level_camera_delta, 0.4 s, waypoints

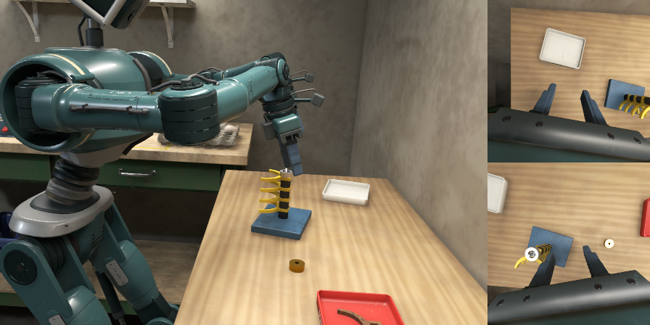R 120 260 934, 29 96 6, 19 0 -98, 54. L 174 246 1276, 41 90 -13, -29 0 -96, 48. Base. Camera 441, 1 27 96, 100 -4 0

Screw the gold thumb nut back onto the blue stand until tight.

R504514407493430511500 L500500500 B500500500
